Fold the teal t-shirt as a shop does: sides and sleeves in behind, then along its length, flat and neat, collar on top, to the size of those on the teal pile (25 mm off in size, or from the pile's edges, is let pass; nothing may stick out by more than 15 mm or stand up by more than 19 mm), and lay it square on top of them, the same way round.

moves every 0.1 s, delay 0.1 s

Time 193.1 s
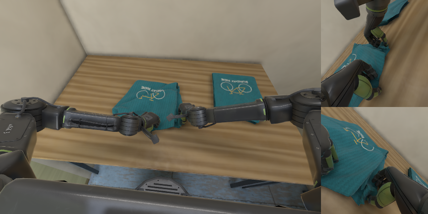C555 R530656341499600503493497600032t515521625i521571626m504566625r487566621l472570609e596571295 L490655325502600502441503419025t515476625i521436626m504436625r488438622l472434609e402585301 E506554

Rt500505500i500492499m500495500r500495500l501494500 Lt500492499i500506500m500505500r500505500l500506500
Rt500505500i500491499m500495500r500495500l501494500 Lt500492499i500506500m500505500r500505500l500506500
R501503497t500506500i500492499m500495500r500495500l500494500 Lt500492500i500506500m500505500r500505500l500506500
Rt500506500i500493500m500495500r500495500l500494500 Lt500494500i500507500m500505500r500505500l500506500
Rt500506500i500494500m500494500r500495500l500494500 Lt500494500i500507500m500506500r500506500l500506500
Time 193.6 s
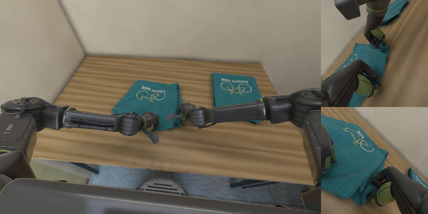C555 R530656340499600503493497600018t515528625i521563626m504559626r487559621l472562610e596571295 L490655326502600503441503419011t515468625i521443626m504441626r488445622l472442610e402585301 E506554

Rt500506500i499498500m500494500r500495500l500494500 Lt500493500i500508499m500506500r500506500l501506500
Rt500507500i499499499m500494500r500495500l500494500 Lt500493500i500507498m500506500r500505500l501506500
Rt500507499m500494499r500495500l500494500 Lt499493499m500506499
R501503497t500508499i500499499m500493499r500495500l500494500 Lt500490497i499504499m500502499
Rt500508499r500495500 L499503498t502474489i498511495m500506497
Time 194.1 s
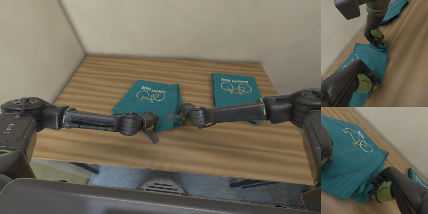C555 R530656340499600503493497600006t515535625i521562626m504551626r487550622l472551610e596571295 L490655326502600502441503419000t515461625i521453625m504449625r488452622l473451610e402585301 E506554

Rr500497500 Lt505460479i497520490m500510495
Rt501516494i500491498m501494497r500501500l501501499 Lt508457473i499525486m501511493
Rt503532485i499482494m501489494r500501500l501501500 Lt510459474m501510494
Rt505543474i499476490m501485492 Lt509462475
Rm502486492 Lt509466478i497521488
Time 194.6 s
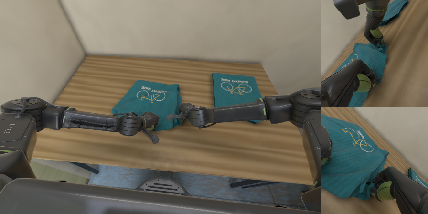C555 R530656340499600503493497600000t517541624i520557625m503549626r487548622l473550609e596571295 L490656325502600502441503419000t512450621i521455624m502450624r488453622l473451610e402585301 E506554

Lt509467478
R501503498
R501503498
Lt509467478
hold
hold
hold
hold
hold
hold
R501503498
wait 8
R501502498
hold
R501503498
hold
hold
hold
R501502498 L499498499
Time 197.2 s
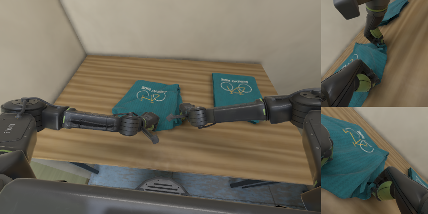C555 R529656340499600503493497600000t516542624i516557624m502549626r487548622l473550610e596571295 L490656325502600502441503419000t512449621i521455624m502450624r488453622l473451610e402585301 E506554

R501501498 L498493499
R502499498 L498486501
R502497498499501499500 L497479503
R502495498r500499500 L496475504
R502494498499500500500 L495475505
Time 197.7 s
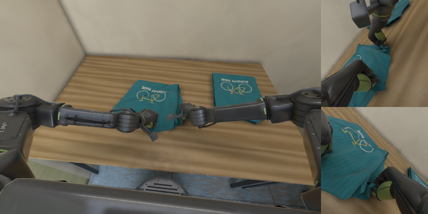C555 R530655339500600502494498600000t516542624i516558625m502549626r487548622l473550610e596570295 L489648326501600502441503419000t512449621i521455624m502450624r488453622l473451610e400580301 E506554

R502493499l500499500 L494476506t503504502i500498500m502501500r500496500l500498500
R502493499m503486492 L494476509t502505501i501497501l500496500e494481503
R502493499 L494476511t503494497i500503499m502503499r500497500
R503493500 L493477513t502489495i500507498m501504498
R503493501 L493478515t501494497i500504499m500503499
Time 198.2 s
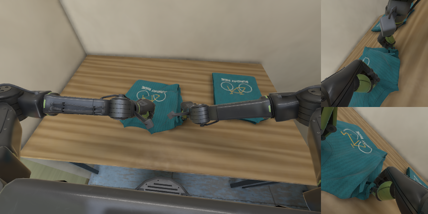C555 R531652340500600501494499600000t516542624i517558625m503549626r487547622l473549610e598567294 L485635332502600502441503419000t513451621i523452625m503449625r488449622l473447610e396571301 E506554

R503494500 L492479516t500505501i500498501m500500501
R503494500 L492481517
R503494500 L493483516
R502495500 L494487513t500502500
R502496499 L496492509i501498501
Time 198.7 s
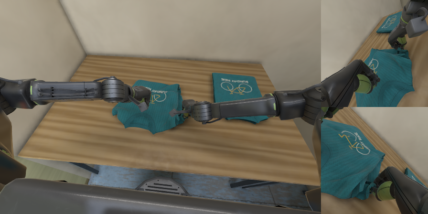C555 R532649340500600501494499600000t516542624i517558625m503549626r487547622l473549610e599565294 L481626341502600502441503419000t513453621i523452625m503449626r488449622l473447610e393564301 E506554

L498496504t499502500
L500498500
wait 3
Lm499499500
hold
L501500499
hold
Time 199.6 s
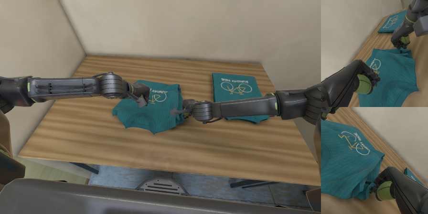C555 R533649340500600501494499600000t516542624i517558625m503549626r487547622l473549610e599565293 L481625342502600502441503419000t513454621i524450626m502449626r488449622l473447610e393564301 E506554

L501499499
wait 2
L501499498500502500500t499503500i500498500m500498500r500499500l499498500
L502500496500503500500t499514503i501489503m500489502r499490501l498489501
L503502495500504500500t499529503i501475503m499477502r500480501l498477501
L505503494500506501500t500532501i502469501m501472500r500477500l500474500
